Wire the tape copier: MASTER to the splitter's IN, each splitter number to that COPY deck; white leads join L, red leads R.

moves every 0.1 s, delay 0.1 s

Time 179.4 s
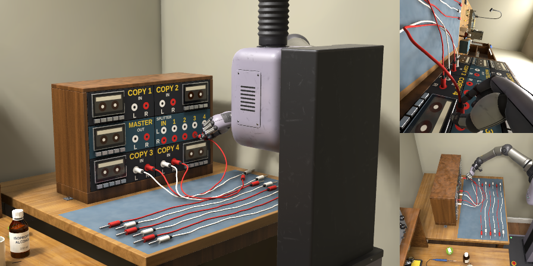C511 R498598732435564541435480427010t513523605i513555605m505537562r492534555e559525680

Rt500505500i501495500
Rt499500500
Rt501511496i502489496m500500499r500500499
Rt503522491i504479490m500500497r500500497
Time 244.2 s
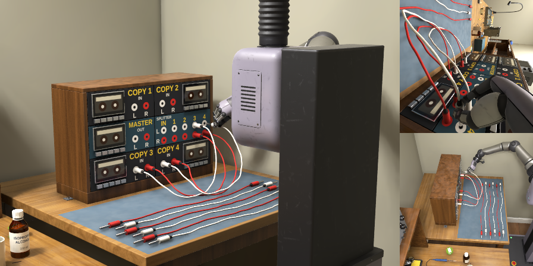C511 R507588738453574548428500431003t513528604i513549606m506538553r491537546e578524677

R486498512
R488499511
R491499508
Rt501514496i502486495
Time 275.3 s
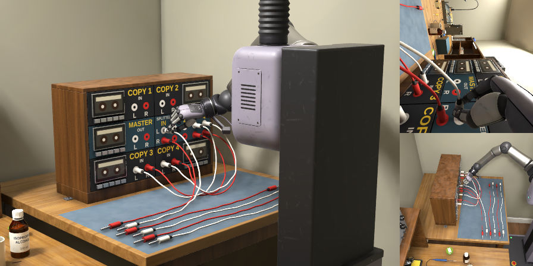C511 R471588712432568527433459438002t514529604i513550606m506538552r492536547e547514677

Rt502526488i505474487
R498499500t501513495i502486495
R499499499t500499500i499500500
R500499499t500498500i500502500
R501500498t500498500i500503500
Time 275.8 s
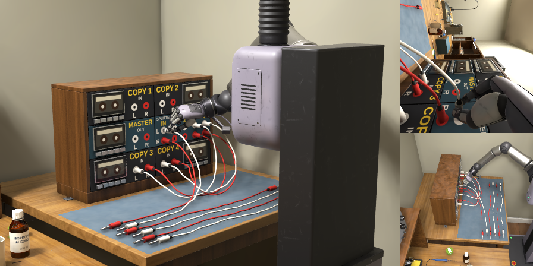C511 R471588712432568528433459438003t514528604i514550606m506538552r492536547e547514677

R504500495t500497500i500503500
R508500489t500497500i500503500e512497501
R509500487i499503500m500499502r500499502
R507500489t499499500i499501499m500499505r500499504
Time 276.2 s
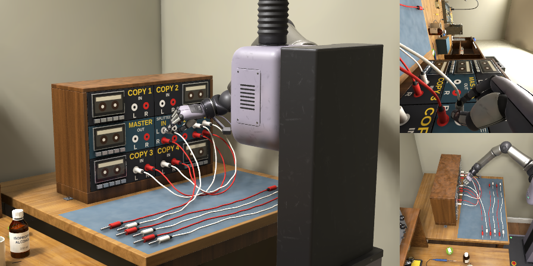C511 R472588712432568528433459438008t514525604i513554606m506538552r492536547e549513677

Rm499500506r500499504
Rt499500500m499499505r500499505
Rt499500500m500500503r500499504
Ri500499500m500500502r500499503
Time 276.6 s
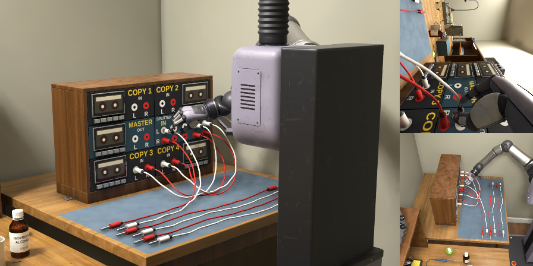C511 R474589709432568528433459438009t513524604i513555605m505537558r492534552e551512677

Rt499504500i500496500m500500504r500500502
Rt500505500i501495500m500500503
Rt500505500i501494500
Rt500505500i501494500
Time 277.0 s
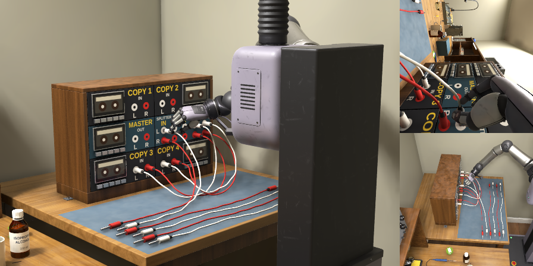C511 R474589709432568528433459438005t513527605i513552606m505536562r492534555e551512677

Rt500504500i500495500
Rt500505500i500494500
Rt500503499i500496499
Rt501509497i502490496m500500498r500500498
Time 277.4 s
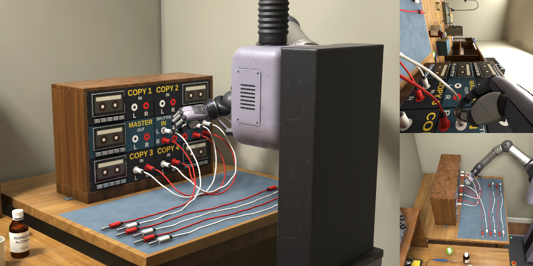C511 R474589709432568528433459438000t513530605i513547606m505537562r492534555e551512677

Rt501517494i503482493m500500497
Rt502519493i504481492r500500497
R499499499m500500497
R495499503t502519493r500500498
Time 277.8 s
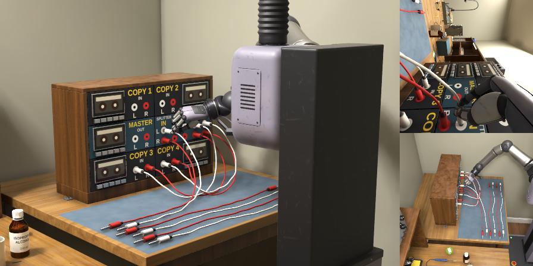C511 R474589709432568528433459438000t513532605i514545606m505537559r492534553e551512677

R491499508t502519492m500500497r500500498
R487499513t502520492i504480491r500500498
R484499515m500500497r500500498
R486499514r500500498
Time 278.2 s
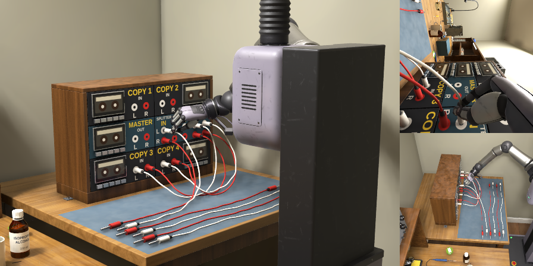C511 R473589710433569527434459437000t515532605i514543605m505537556r492534550e550513677

R489498513m500500498r500501498
hold
R493498509
Rm500501499r500501499
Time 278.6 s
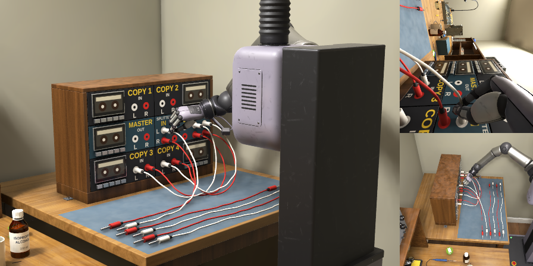C511 R471589712433569527434459437000t516533605i514542605m505537554r492535548e547515677

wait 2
R494497508
R493497509
hold
R493497509
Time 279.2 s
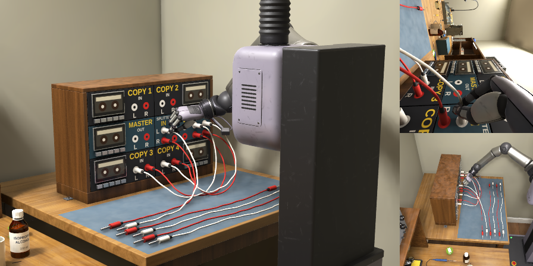C511 R470589712433569527434459437000t516533605i514542605m505538553r492536547e547515677

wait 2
R497497505i503484492
R500497502t498512495i501491496m500499502r500500501
R502498500t497499499i499505500m500500505r500499504
R504496499t497489500i499515501m500499508r500500506
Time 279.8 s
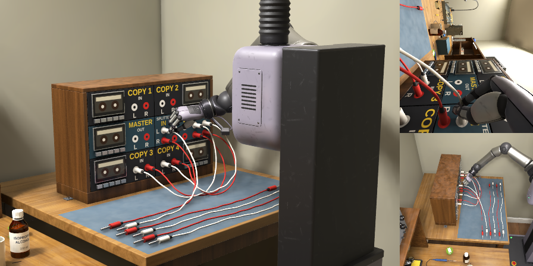C511 R470589712433569527433459438000t516532605i514542605m505538553r492536547e547515677

R510490496t497488500i499516500r500498506
R519484492500502500500t497488500i499515500m500500504r500499504
R534485487500509497500t498495500i499506500
R548491484500517494500t499499500i499500500r500500501e554471489
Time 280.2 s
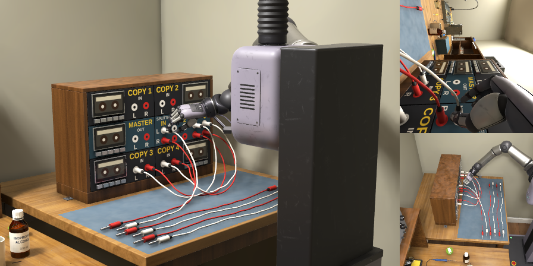C511 R473587711433568528433459438014t513521605i513558605m505537561r492534554e550512677

R558504483500527491500t500501500i500498500e568479487
R561516484500533490500e575494487
R559525484499535488500e568504487
R556529483497535488500e542499488
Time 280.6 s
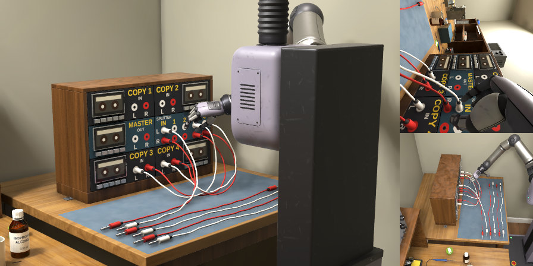C511 R490587708446572544417465457015t512520604i513559605m506537562r492534555e569504673

R555531482497535487500
R557532485498537486500
R560532489499540485500
R563532492500541484500
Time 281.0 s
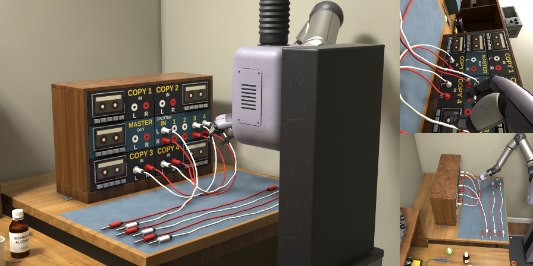C511 R508596703475579556403475493015t512520604i513558605m506537562r492534555e577502670

R564532493500541484500
R564532493500540485500e476512511
R560535494500537486500e484525515
R553540497500533488500
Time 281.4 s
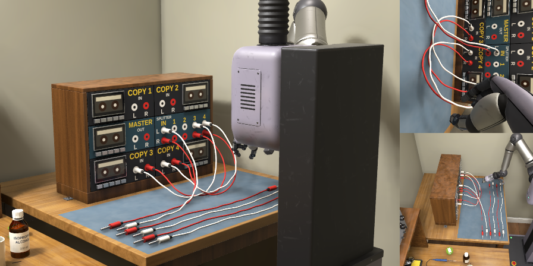C511 R530607701514580558407491536015t512520604i513558605m506537562r492534555e567501671

R540541501500523492500
R525538504500513495500
R513527504
hold
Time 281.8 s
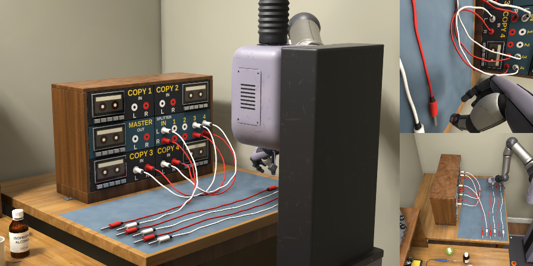C511 R545619700538578550421500561015t512520604i513558605m506537562r492534555e564512677

hold
hold
hold
hold
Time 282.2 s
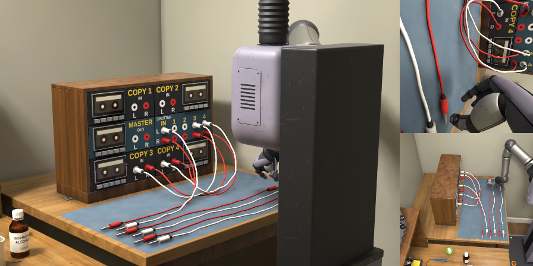C511 R546623701540577549422501562015t512520604i513558605m506537562r492534555e564516678

hold
R499500500
hold
R498499500
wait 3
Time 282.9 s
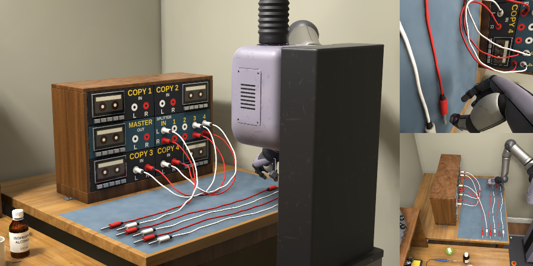C511 R546623701540577549422501562015t512520604i513558605m506537562r492534555e564516678

R499504499502505499500
R499509498504510498500
R498516498505513497500
R498519498504512496500e488529506
R499519498503508497500
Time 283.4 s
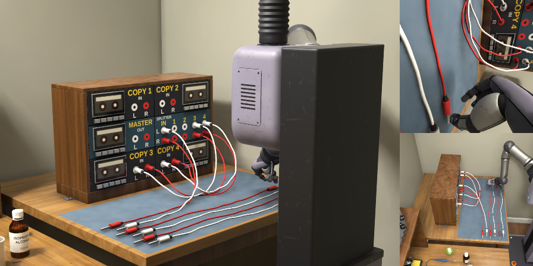C511 R546625701545575548427500568015t512520604i513558605m506537562r492534555e562520679

R500517498
R500512498
hold
hold
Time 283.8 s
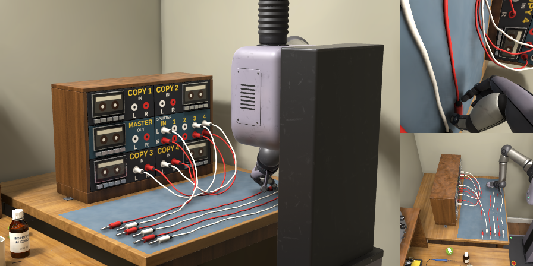C511 R546631701550573547432500573015t512520604i513558605m506537562r492534555e559527680

Rt501501500
hold
Rt502501500
Rt501505500i500496500
hold
Rt501505500i500495500
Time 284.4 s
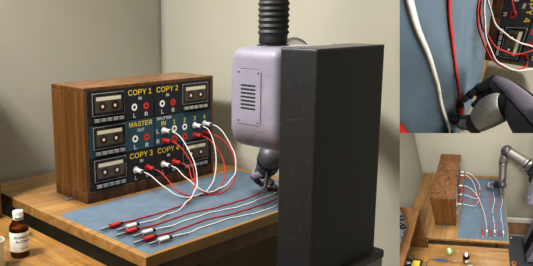C511 R546631701550573547432499573013t511522605i512558605m506537562r492534555e558528681

Rt502505500i501494500
Rt501505500i501494500
Rt501505500i501493500
Rt501505500i501491499
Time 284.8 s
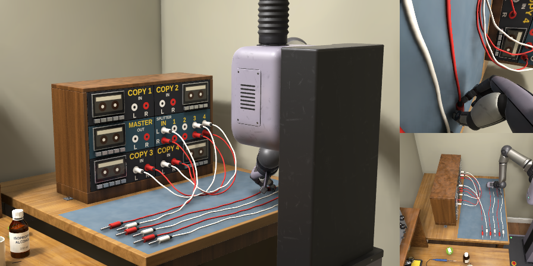C511 R546631701550573547432499573007t512527605i512556606m506537562r492534555e558528681

Rt501505500i502490499
Rt501505500i502489499
Rt501506498i502489497
Rt502516494i504480492m500500498r500500498
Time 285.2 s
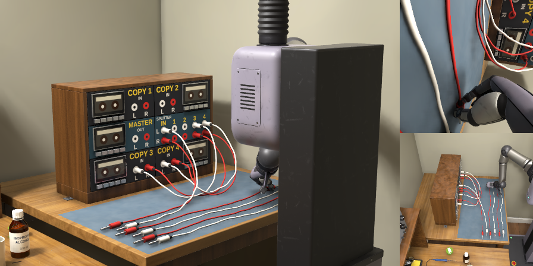C511 R545631701550573548432499573002t512530605i512553607m506537562r492534555e558528681

Rt504524488i506472486m500500497
R501496498t504525488i506470485r500500497
R501485497t503525488i505469485m500500497
R496469495499498501500i506470485r500500498
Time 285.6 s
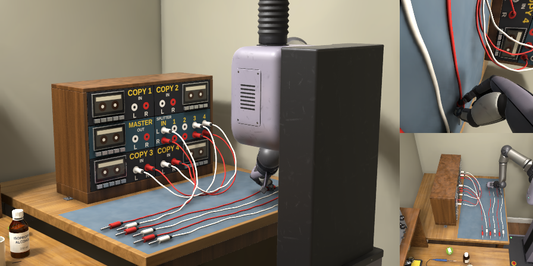C511 R546631701550573547432499573000t513532604i513551606m506537559r492534553e559528680

R488453492500493502500t502519492i504477490m500500497r500500498
R481449489500485504500t501512496i502484495r500500498e514451488
R475453489501476507500m500500498r500500498e517455486
R473462490501468509500m500500498r500500498e519462485
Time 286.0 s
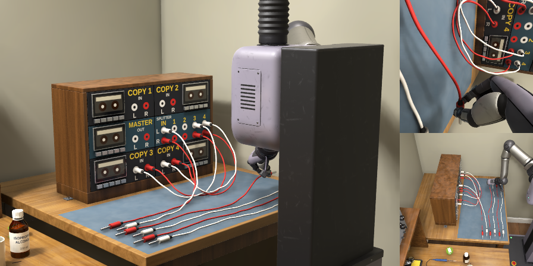C511 R542618699543574551425498566001t512531605i513551606m506537556r492534550e561516678

R472469493501464511500t502514495m500500498r500501498e520469485
R471473495500462511500t502517494i503482493m500500498
R469475497500462511500t503520492i504479491m500501498r500501499
R467476500500461511500t502518493i503481493r500501499
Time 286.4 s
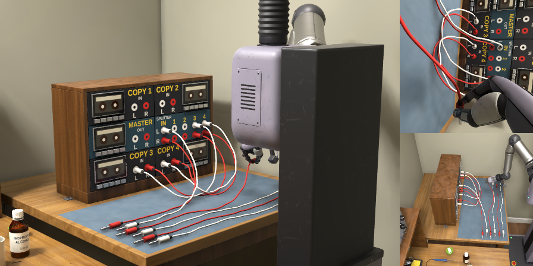C511 R532608697512577562407487533001t512530605i513551606m506537554r492535548e567505673

R464477504501461511500t503520492i504480492
R462477508501461511500t502518493i503482493
R459477511501461511500t503520492i504480492
R457477515501461511500t503522490i504477490
